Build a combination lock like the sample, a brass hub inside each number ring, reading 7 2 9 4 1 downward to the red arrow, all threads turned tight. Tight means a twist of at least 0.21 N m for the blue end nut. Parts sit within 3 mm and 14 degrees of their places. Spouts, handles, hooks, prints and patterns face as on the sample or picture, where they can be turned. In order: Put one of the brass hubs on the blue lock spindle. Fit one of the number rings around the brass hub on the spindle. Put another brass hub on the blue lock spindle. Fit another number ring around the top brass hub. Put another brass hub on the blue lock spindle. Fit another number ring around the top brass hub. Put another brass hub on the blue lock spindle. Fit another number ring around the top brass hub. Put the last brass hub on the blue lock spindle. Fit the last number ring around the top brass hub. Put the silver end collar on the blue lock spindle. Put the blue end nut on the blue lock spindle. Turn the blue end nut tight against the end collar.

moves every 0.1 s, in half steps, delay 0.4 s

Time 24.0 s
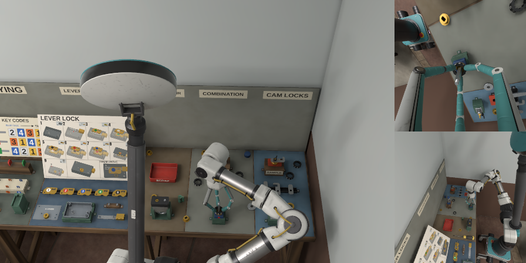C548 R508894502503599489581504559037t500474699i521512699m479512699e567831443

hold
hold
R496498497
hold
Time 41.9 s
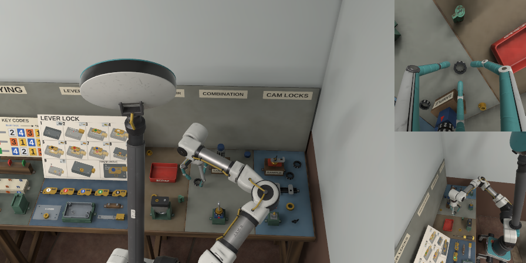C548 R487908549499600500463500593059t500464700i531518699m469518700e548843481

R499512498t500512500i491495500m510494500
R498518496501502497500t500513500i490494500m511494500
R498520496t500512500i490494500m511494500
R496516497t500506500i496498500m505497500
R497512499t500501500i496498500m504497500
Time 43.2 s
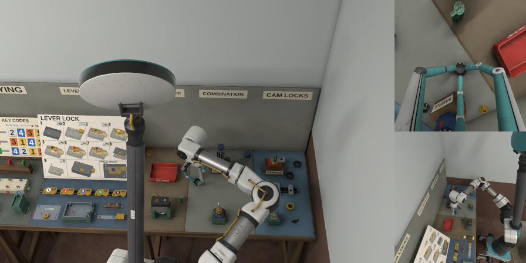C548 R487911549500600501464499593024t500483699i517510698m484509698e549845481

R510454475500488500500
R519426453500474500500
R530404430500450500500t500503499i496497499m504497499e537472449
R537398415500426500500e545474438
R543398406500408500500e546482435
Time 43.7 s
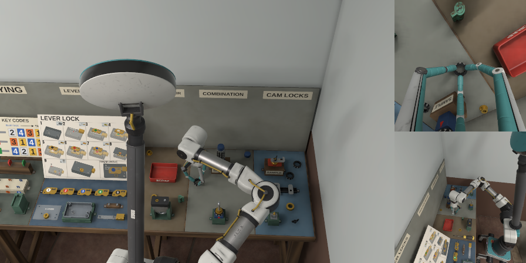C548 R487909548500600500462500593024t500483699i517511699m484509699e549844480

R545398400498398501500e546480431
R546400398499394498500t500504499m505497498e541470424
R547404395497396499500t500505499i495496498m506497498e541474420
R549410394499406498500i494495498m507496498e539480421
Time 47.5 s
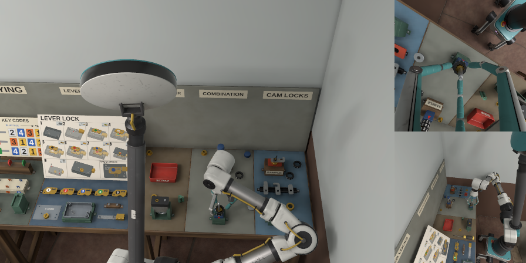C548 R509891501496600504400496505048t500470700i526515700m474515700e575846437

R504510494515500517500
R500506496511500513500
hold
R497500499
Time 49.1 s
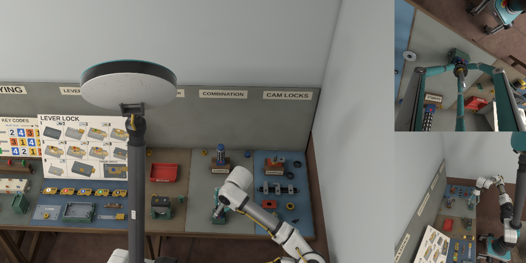C548 R510895501478596519403477503033t500477699i520512699m480512699e581856421

R492492502488506488500
R489488505481504480500
R487486506479502475500e475450577
R487486506476500469500
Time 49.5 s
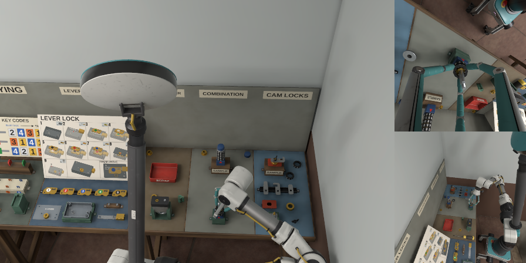C548 R510895501478596519403477503033t500478699i520512699m480512699e580856422

R486488507474500468500
R486490509470500470500
R489494510467500474500
R491496509468500480500e457464576
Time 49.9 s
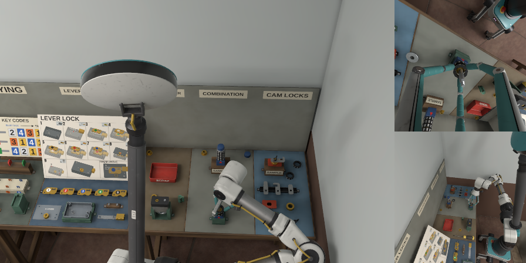C548 R509894501488599510401487507033t500477699i520512699m480512699e577849433

R493498508471500485500e464468555
hold
R496496502
hold
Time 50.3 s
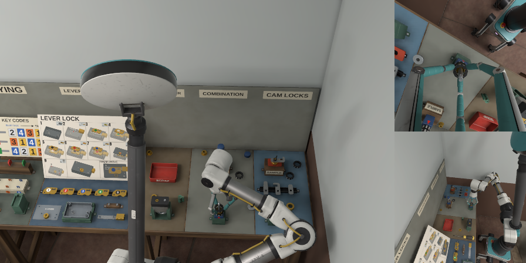C548 R509893502503600494400504507033t500477699i520512699m480512699e570841447

hold
hold
R498500501497500499500t500506499m509495497
R499500503
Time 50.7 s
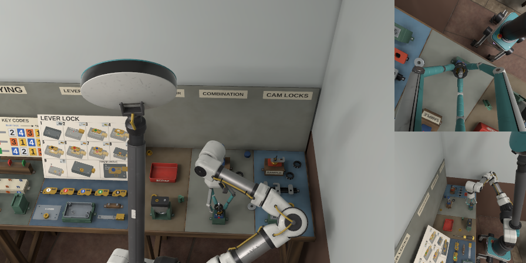C548 R508893502508598483401509507033t500477699i520512699m480512699e567838451

R497502504495498498500
R497504504495498498500
R496504502
R496506502
R499504498
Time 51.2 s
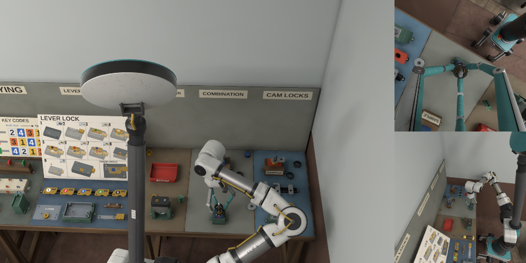C548 R509893502508598482401509506033t500477699i520511699m480512699e567838452

R497502495
R498498492
R498498492
R500498491
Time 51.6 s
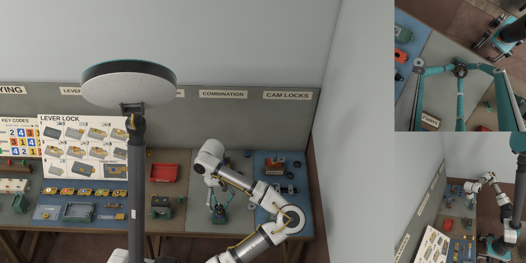C548 R509894503509598480401510505033t500477699i520511699m480512699e566838454

R500500491503500501500
R499500494510500502500
R499500494515500504500
R499502494521500506500
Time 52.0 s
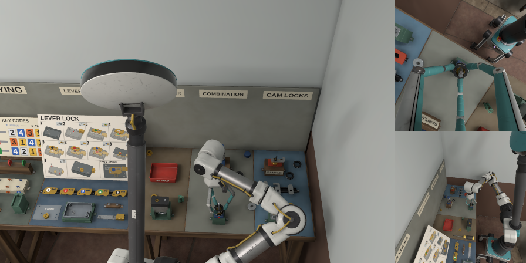C548 R509894502509598480401510505033t500477699i520511699m480512699e567838453

R497504495519500506500
R498508496515500504500
R496508497
R497506499
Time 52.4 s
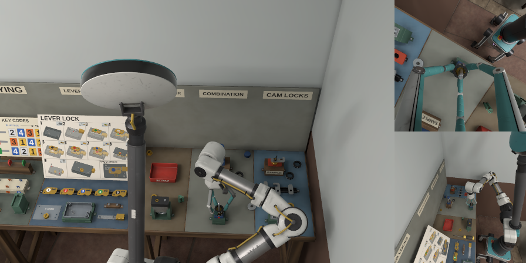C548 R509895501508599485401509506033t500478699i519512699m480512699e569840450

R497502499
hold
hold
Rt500504499i494496498m506496498
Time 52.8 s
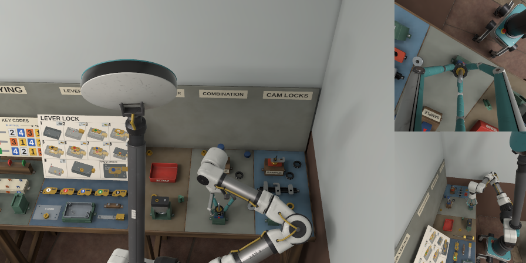C548 R509896502506600493400506506033t500477699i520511699m480512699e571841446

R497498499500502500500t500501500i498499500m502499500
R497496499t500499500i501500500m499500500
R497492499t500499500i501501500m499501500
R497480499t500498500i502501500m498501500
R497462499t500498500i502501500m498501500
R497430499t500496500i503502500m497501500e492472493
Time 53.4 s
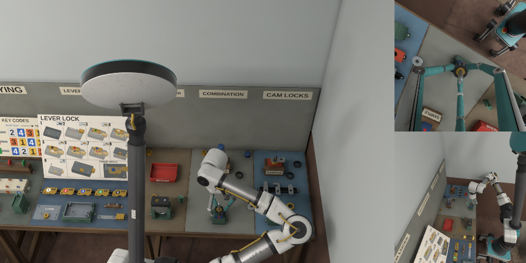C548 R509896502506600493400506507034t500477699i520512700m479512699e571841446

R496402500503502501500m498501500
R479384503i502501500
R457384512
R425404528500502500500e445436547
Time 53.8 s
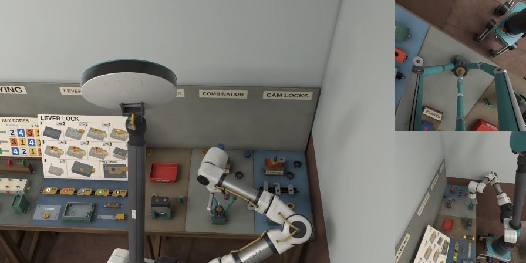C548 R509893502505600493400506507040t500474699i523513700m477513699e570840446

R395428540503502501500
R374456548503504501500
R364478550504504503500
R361496552504504503500e417466580
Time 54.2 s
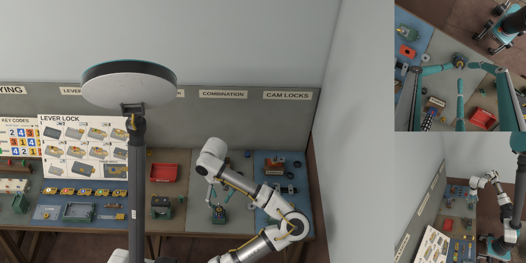C548 R504875504505600494400505508044t500472699i525514700m476514700e564830450

R359508553504504503500e411470579
R361518552504504503500e411478577
R361528552504504503500e410486575
R365540552504504505500e411498574
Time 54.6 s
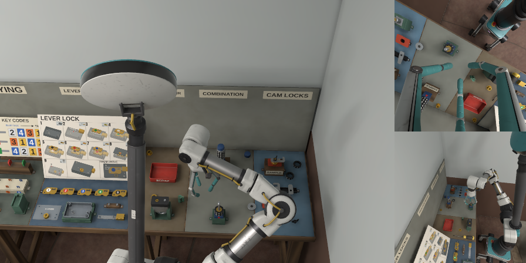C548 R487870511504600495401505510044t500472699i525514700m476514700e551822462

R369550550504504505500e414506571
R374564548504504505500e418516569
R383576543504504505500e423524566
R406596535e441532557
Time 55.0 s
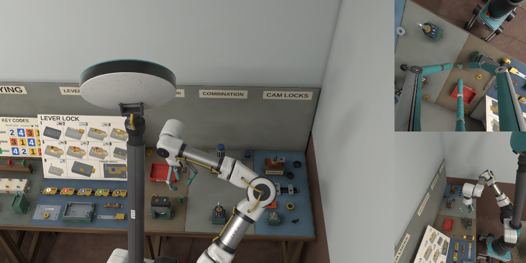C548 R463874521503600496401503513044t500472699i525514700m476514700e536818474

R430612525504504503500
R460618513504504503500
R480612505
R491588500504502503500
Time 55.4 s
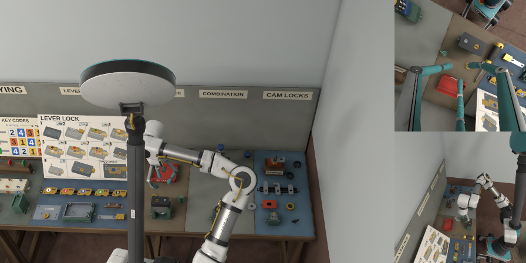C548 R446883528501600498401502515044t500472699i525514700m476514700e523820485

R496562497e511528514
R496534497
hold
hold
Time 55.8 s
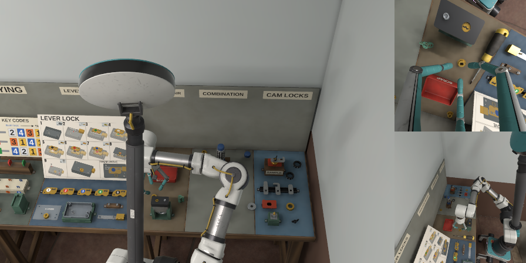C548 R440903531500600499401500517044t500472699i525514700m476514700e521827490

hold
hold
R498506496t500502500i497498500m503499500
R496514495500498500500t500505500i495497500m504498500
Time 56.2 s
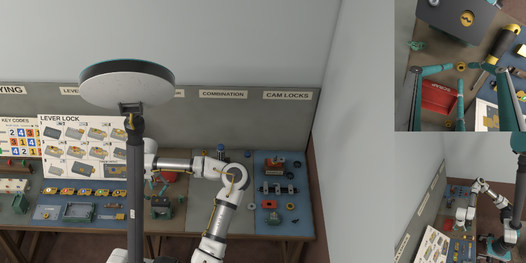C548 R439907531500600500401500517044t500472699i525514700m476514700e522828491

R496522495i495497500m504497500
R496524495t500505500i495497500m504497500
R496520495t500504500i495497500m504497500
R496514497t500504500i495497500m504498500
Rt500504500i495497500m504498500
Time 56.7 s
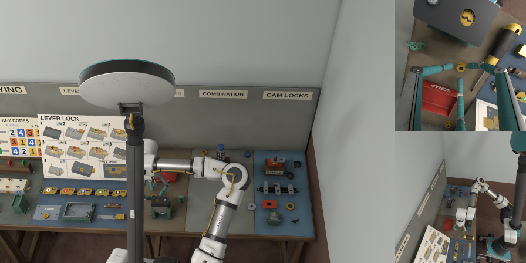C548 R439909530500600500401500517037t500475699i521512700m479513699e522829491

Rt500504500i495497500m504498500
R499500498t500504500i495497500m504498500
Rt500501500i499500500m504498500
Rt500503499i494497498m505497498
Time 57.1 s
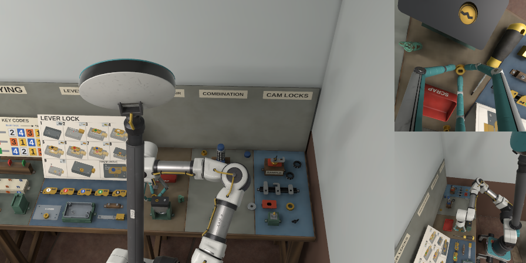C548 R439912530499600500401499516023t500481699i514508700m484509699e522831492

R499498498t500507497i490494495m509495496
R497486499t500507498i490494496
R497468499502498499500t500506498
R497436499502496499500e494472487
R498406496502492499500
